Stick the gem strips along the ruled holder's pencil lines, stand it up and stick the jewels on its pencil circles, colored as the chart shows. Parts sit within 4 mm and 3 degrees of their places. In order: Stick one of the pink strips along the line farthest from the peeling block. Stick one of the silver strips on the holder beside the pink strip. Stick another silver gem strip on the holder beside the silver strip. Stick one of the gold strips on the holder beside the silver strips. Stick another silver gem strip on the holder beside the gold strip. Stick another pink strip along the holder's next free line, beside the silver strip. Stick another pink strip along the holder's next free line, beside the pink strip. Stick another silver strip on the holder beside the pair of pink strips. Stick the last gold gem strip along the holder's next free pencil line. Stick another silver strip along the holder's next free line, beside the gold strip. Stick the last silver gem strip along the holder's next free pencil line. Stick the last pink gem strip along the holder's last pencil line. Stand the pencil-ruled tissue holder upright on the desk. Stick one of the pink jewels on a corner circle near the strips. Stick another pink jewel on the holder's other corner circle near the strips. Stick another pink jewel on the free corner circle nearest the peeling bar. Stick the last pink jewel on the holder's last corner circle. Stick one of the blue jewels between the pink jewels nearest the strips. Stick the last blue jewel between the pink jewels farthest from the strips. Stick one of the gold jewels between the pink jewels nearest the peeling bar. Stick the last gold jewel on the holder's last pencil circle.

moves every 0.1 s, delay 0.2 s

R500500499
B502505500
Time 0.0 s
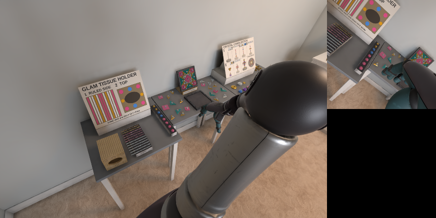C546 R552646370500600500445500583096t515488623i521606624m504606625r487607622l472604602e541538288

B508516500
B516529500
B522539500
B523543500
B520539500
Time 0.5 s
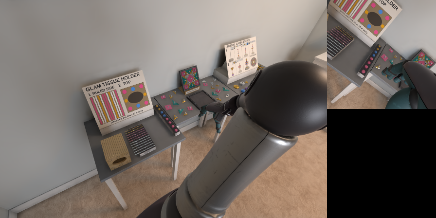C545 R551643371500600500446500584096t515488623i521606624m504606625r487607622l472604602e540534290

B514527500
R504500500 B506512500
hold
hold
hold
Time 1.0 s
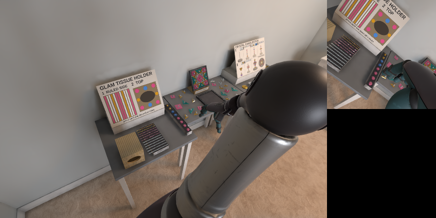C546 R557642366500600500448500585096t515488623i521606624m504606625r487607622l472604602e544534285

hold
hold
hold
hold
hold
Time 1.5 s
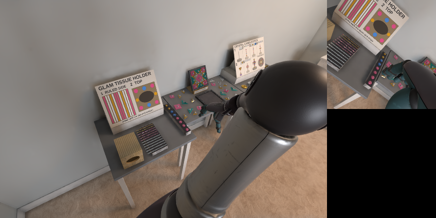C545 R554644372500600500447500585096t515488623i521606624m504606625r487607622l472604602e541536291

Rm500499500
Ri498500500m500488501r500494501l500499500
Ri496500500m500457488r500467498l502482507
Ri495500500m502442464r502438474l505451500
Ri496500500m502454454r502443453l507437475
Rm502478464r503467451l505454453
Rr502492471l503482460
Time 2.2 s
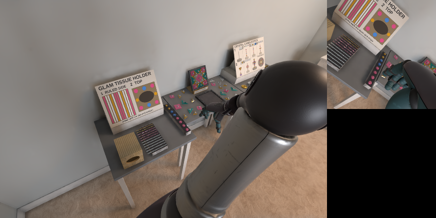C545 R554644372500600500447500585082t515488623i518606624m504565614r487572619l473585609e541536291

Rm500498493l500499479
Rm500500495l501500496
R494498503t500510501i500485501r500501495l501501496
R482496509500501500500t500512501i500483499
R465492519501502500500t500513501i500485496l500501498
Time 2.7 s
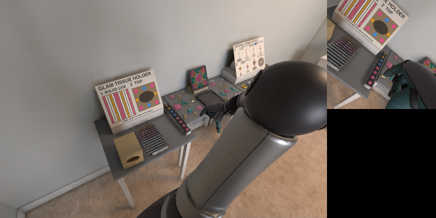C545 R554644372500600500447500585072t515488623i515605624m506543576r490539570l478538562e541536291

R446487529501503501500t500510497i500487484r500500499
R432483537502504501500t500511491i501489484
R424482542502504501500t501513483i501490488
R421481544502505501500t500510485i501490496
R420480544502505501500t501511490i501489500
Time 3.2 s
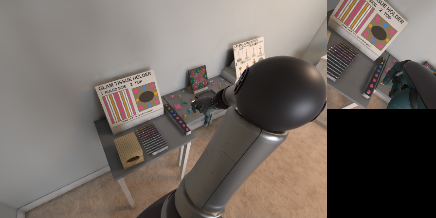C545 R540641381499600500449499586040t515506622i516579612m506544574r490540566l479539560e536535293

R419480544502505501500t501511496i502488500
R419480544502505501500t501510499i501488500
R419480544503505501500t501509500i501495500
R419480544503505501500t500506500i500495500
R423481542503504501500t500507500i500497500
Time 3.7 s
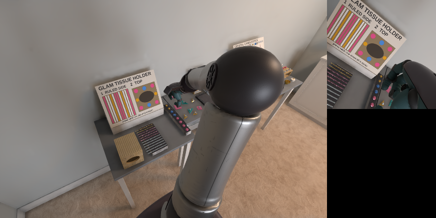C545 R509634399499600502455498589015t517524606i518564608m506544574r490540566l479539560e527535300

R432483536502504501500t500507500
R446486529502503501500t500500499i501495498l500500499
R460489520t500499500i500499500l500499500
R474492513t500502500
R486496507501501501500
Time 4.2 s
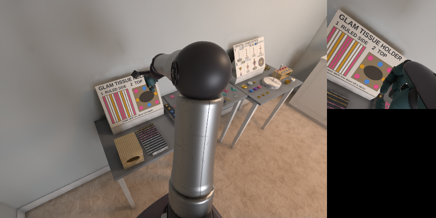C545 R481627415498600505460495592003t517533607i518558608m506543574r490540566l479539560e515538311

Ri500500499
Rt501504497i501494497m500500499r500500499l500501499
R500499499t500501500i500500499m500500501r499500500l500501500
Rt500502498i500498499m501500500l500501499
Rt500499501i499503501m500500501r500500501l500500501
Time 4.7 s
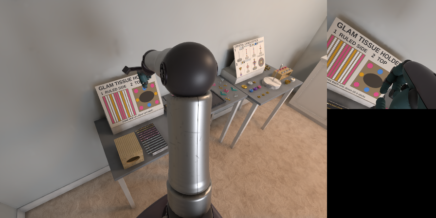C545 R474625419497600506461494592000t517535606i519557607m506544574r490540566l479539560e511540314

hold
Rt500499501
R502499498
hold
hold
hold
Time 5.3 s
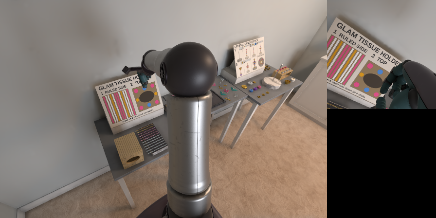C545 R474625419497600506461494592000t517536606i518558607m506543574r490540566l478539560e511539313

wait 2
R501502499
R501505499e499507500
R501510499e499512500
R501515499e500517500
R501519499e500521500
R501523499e500525500
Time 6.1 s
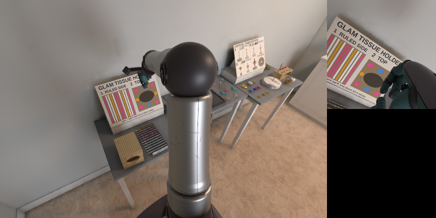C545 R474626419497600506461494592000t517536606i518558607m506543574r490540566l478539560e511540313

R501527499e500528501
R500531499e500529502
R500534499e500530503
R501534499e499530503
R501531499e499529501
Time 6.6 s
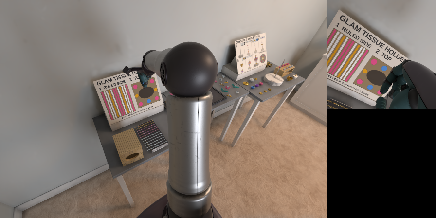C545 R474627418497600506460494592000t517536606i518558607m506543574r490540566l478539560e512541313

R501528499e500529501
R501527499e500529500
R501527499e500529500
R500528499e500529500
R500527499e500529500
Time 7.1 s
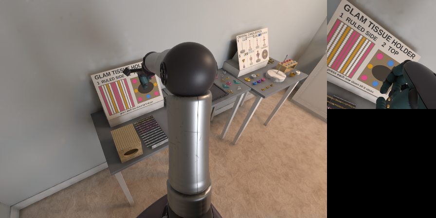C545 R476628418497600506461494592000t517536606i518558607m506543574r490540566l478539560e514540314

R500528499e500529501
R501527499e500529500
R501529499e500529501
R501528499e499529501
R501528499e499529500
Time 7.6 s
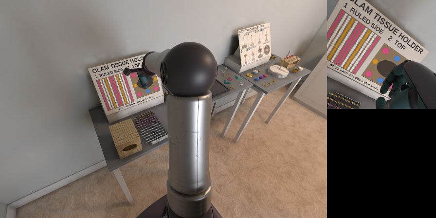C545 R477625416497600506461494592000t517536606i518558607m506543574r490540566l478539560e514538312

R501529499e499529501
R501528499e500529501
R501527499e500529501
R500527499e500529500
R500528499e500529500
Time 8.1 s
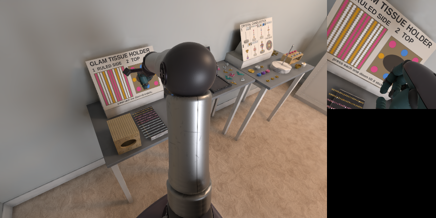C545 R477629415497600506460494591000t517536606i518558607m506543574r490540566l478539560e515541312

R500528499e500529500
R501529499e500529501
R501528499e500529501
R501528499e500529501
R500527499e499529500
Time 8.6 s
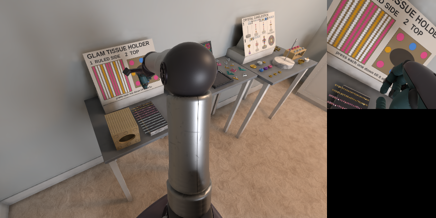C544 R473626419497600506461494592000t517536606i518558607m506543574r490540566l478539560e511538315

R500527499e499529500
R500527499e499529500
R501527499e500529500
R501528499e500529501
R501528499e500529501
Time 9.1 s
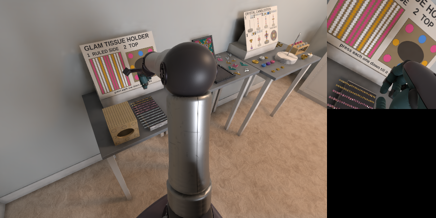C545 R473629418497600506460494592000t517536606i518558607m506543574r490540566l478539560e510542314

R501528499e500529501
R501528499e500529501
R501528500e500529501
R500528500e500529501
R500528499e499529501
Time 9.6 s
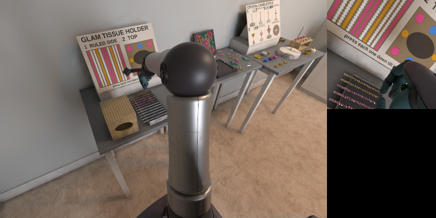C545 R477631416497600506460494591000t517536606i518558607m506543574r490540566l478539560e515544312

R500526499e500528500
R501523499e500527499
R501519499e500525498
R501515499e500520499
R500510499e499514499
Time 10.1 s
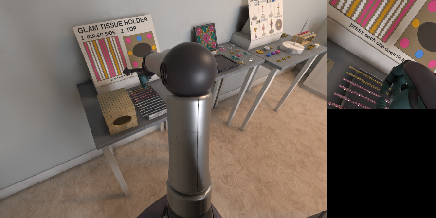C545 R473628419497600506460494592000t517536606i518558607m506543574r490540566l478539560e511541315

Re499507500
hold
hold
hold
R502515500
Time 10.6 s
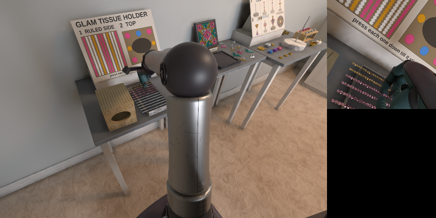C545 R474623418497600506460494591000t517536606i518558607m506543574r490540566l478539560e512538313

R503528500
R504533500
R503528500
R502517499
R502509499
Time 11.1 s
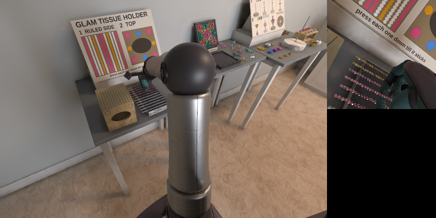C545 R475631418497600506460494591000t517536606i518558607m506543574r490540566l478539560e512539316

hold
hold
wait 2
R500501500500499499500
R500503500
R500504500
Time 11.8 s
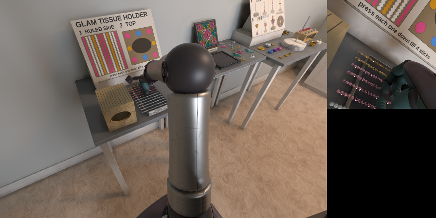C545 R475634418497600506460494591000t517536606i518558607m506543574r490540566l478539560e512540318

R500505500500500500500
R501505500
R501504499
R501503499
hold
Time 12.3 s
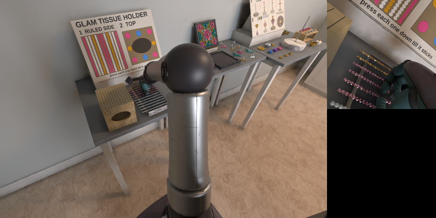C545 R475636418498600506459494591000t517536606i518558607m506543574r490540566l478539560e512541319

hold
Rt500504501i500496501
hold
Ri500495500
Rt500499500i500499499
Rt500500499i500498498m500500499r500500498l501500499
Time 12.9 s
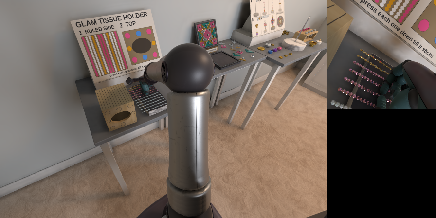C545 R475636418498600506459494591000t517539606i519556608m506543574r490540566l478539560e512541319

R500500499m500500498r500500497l501500498
R500498499m500500497l501500497
R500496499
R501493499500499500500
R503485498500494500500
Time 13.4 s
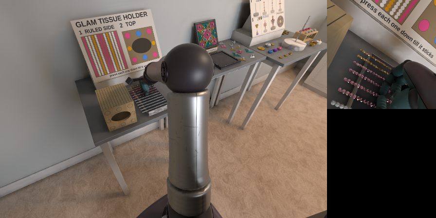C545 R475636418498600505459494591000t517538606i519555608m506543572r490540564l479539558e512541319

R505476497500487501500
R506462494500477501500
R506450490501469502500
R502443485501464502500
R496442480501461502500
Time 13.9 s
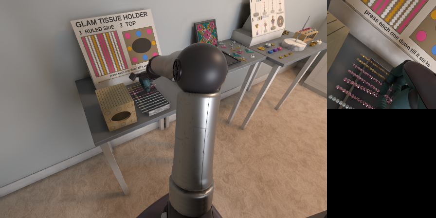C545 R476628417497600505446494584000t517538606i519555608m506543571r490540563l479539557e518540318

R487445475501460502500
R479449471500460502500
R469455465500460502500
R459463460500460501500t501502499i500499500m500500499r500501499
R448473454500460501500
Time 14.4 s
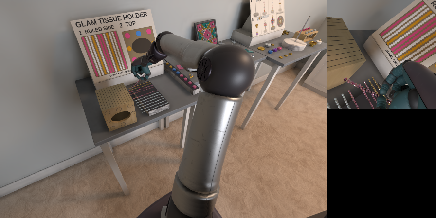C545 R472607409493600503411492546000t517538606i519555608m506543571r490540563l479539557e529540316

R440485450500460501500
R435500448500462502500
R434512449500465502500
R442521455500471501500
R452525463500477501500
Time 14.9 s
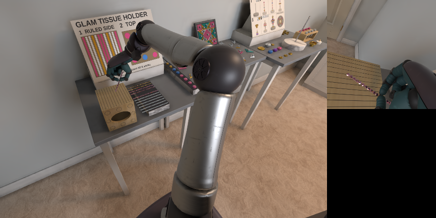C545 R450600391491600500401491494000t518538606i519555608m506543570r490541563l479539557e527542320

R466523473500483501500
R477519482500488501500
R487512489
hold
hold
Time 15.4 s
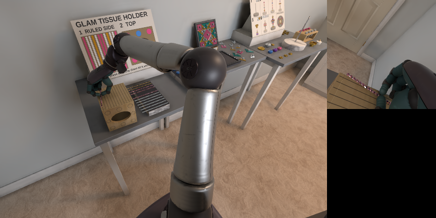C545 R434609378490599497406490467000t518538606i519555608m506543570r490541563l479539557e522546327

hold
hold
R501501497500494500500
R501502496500489500500
R501503495500488500500
R501504497500491500500
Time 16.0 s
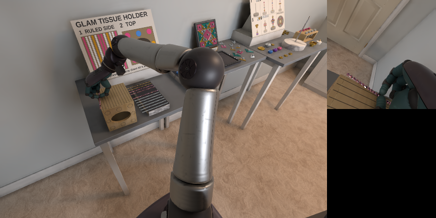C545 R433610377490599497407490464000t518538606i519555608m506543570r490541563l479539557e521547328

hold
R500502498
R500501499
hold
hold
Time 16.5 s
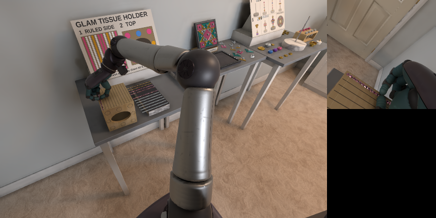C545 R433611376491599495412490454000t518538606i519555608m506543570r490541563l479539557e520549331

hold
Rt500501500i500499500
Rt499500500i500499500
Rt500498500i500502500
hold
hold
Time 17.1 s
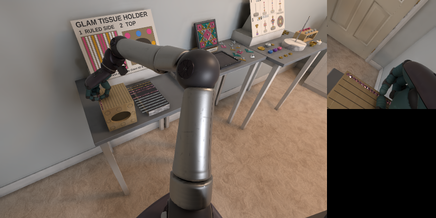C545 R433611376491599495412490454000t518538606i519555608m506543570r490541563l479539557e520549331

R501499499
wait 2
R501497499500500499500
R502495499501502497500
R504494500503505493500i500501500m500500501r500500501l500500501
R506495501505508488500m500500502r500500502l500500502
R507497501506509488500
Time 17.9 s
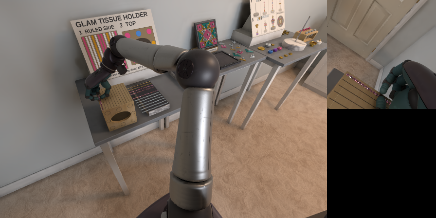C545 R433611376492600496411491455000t518537606i519557608m506543570r490541563l479539557e520549331

R506498501505508490500m500500502r500500502
R504500501504505493500m500500502l500500501
R502502500r500499501
R501504500
R501505499
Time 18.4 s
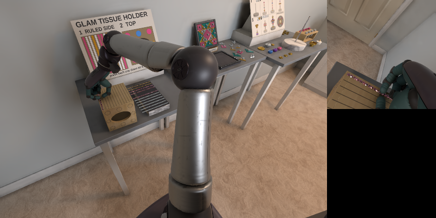C545 R436610377506600502407506464000t518536606i519558608m506543573r490541565l479539559e517545326

hold
hold
hold
R502498499i499500501
R502493500500501500500
R507487501500506501500
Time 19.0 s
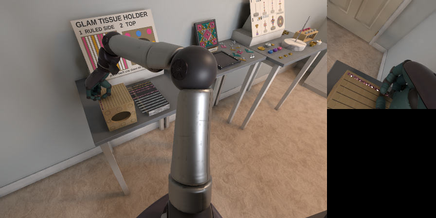C545 R436611377507600503407507464000t518536606i519558607m506543574r490540566l479539559e516545325

R512481503500512501500
R523476505501521502500
R534474508501529503500
R544476511501534503500
R550482513501537503500
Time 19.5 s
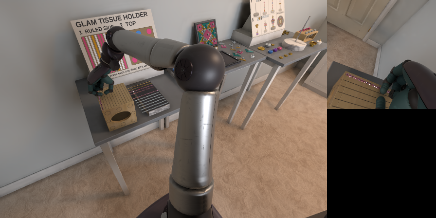C545 R440605378506600502403506478000t518536606i518558608m506543574r490540566l479539559e518542321

R553492514501538503500
R555501515502538503500
R557512514502538503500
R557521513502538503500
R555531512502538503500
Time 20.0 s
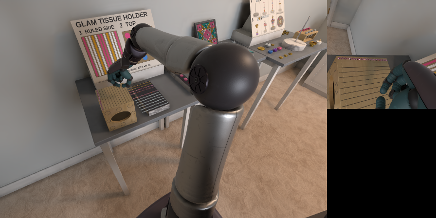C545 R459601384502600502404502528000t518536606i518558608m506543574r490540566l479539559e523533302

R553539511502538503500
R550549509502537503500
R547557507502537503500
R539557504502533503500
R531552501502527502500
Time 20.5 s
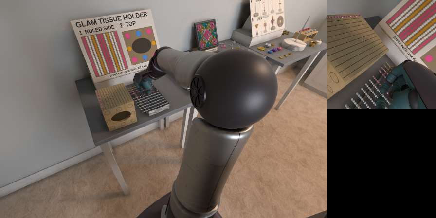C545 R480615389499600503431497572000t518536606i518558608m506543574r490540566l479539559e522531291

R521541500501520501500
R514531499501514501500
R508518499
R505509499501504500500
R502503499
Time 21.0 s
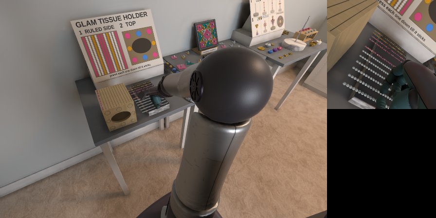C545 R490633390497600505457494590000t518536606i518558608m506543574r490540566l479539559e523531294

hold
hold
hold
R501502499
R501503499
R501505500
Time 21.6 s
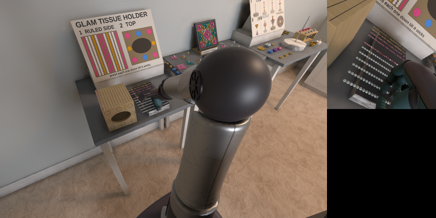C545 R491635390498600506459494591000t518536606i518558608m506543574r490540566l479539559e523531295

R501505500
R501504500
R501504499
hold
hold
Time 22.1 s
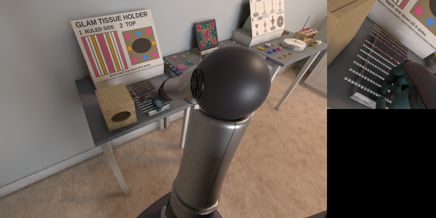C545 R491636390498600506459494591000t518536606i518558608m506543574r490540566l479539559e523532296

R500501499
Rt499500501
R500501499499500500500
hold
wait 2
Rt500503501i501495500
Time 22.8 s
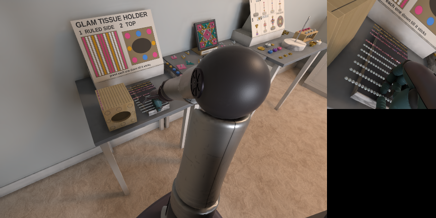C545 R491637390497600506459494591000t517537606i518558608m506543574r490540566l479539559e523532297

Rt500503500
Rt500504500i500497500
Rt500504500i500501500
Rt500500499i500498499
Rm500500499r500500499l500500499
Rm500500498r500501498l500500498
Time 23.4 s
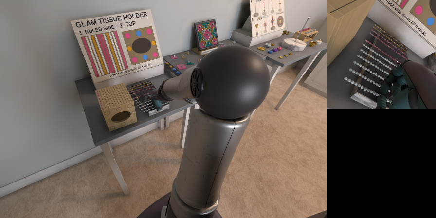C545 R491636390497600505459494591000t517540607i519556608m506543574r490540566l479539559e523532297

R501500499m500500497
R501499499r500501498
R501497499
R500493499
R500487498500495500500
R499479496500488500500
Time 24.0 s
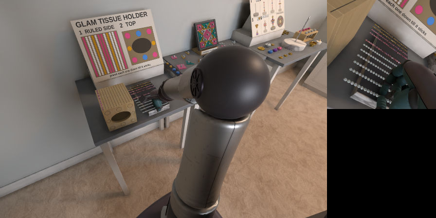C545 R491636390497600505459494591000t517538606i519555608m506543571r490541563l478539558e523532296

R497468494501478501500
R493457491501470501500
R488450490501464502500
R482448490501462502500e510500496
R475450490500461502500
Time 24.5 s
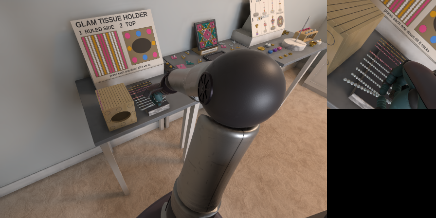C545 R490626388496600505439494579000t517538606i519555608m506543571r490541563l478539557e525531292

R468453489500461502500t500502499l501501499
R460457489500461502500
R453462489500461501500
R443470489500461501500
R436479489500461501500
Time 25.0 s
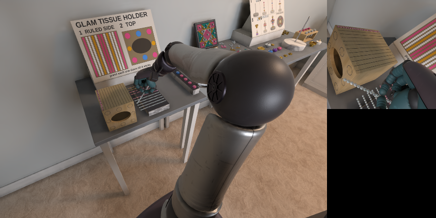C545 R478607384492600503408492538000t517538606i519555608m506543571r490541563l479540557e528532293

R429493488500461502500
R425505489500463502500
R431516490500468502500
R442522491500474501500
R458522493500481501500
